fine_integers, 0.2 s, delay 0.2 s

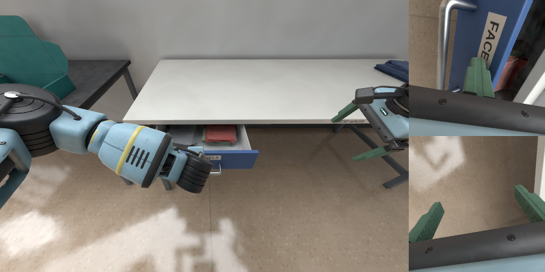R 495 -390 913, 26 1 -97, 96 2 26, 109. L 533 27 744, 66 1 -75, 75 1 66, 0. Base. Head 0 46. Camera 231 0 1186, 70 0 -72, 0 -100 0
49517,-38985,91314,20599,21047,2829,10915,53319,2676,74404,17888,18135,6937,0,0,0,0,9,7977

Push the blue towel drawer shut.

49550,-39015,91299,20604,21050,2831,10915,57644,2657,74466,17727,17862,7091,0,12,-3,-1,9,7993
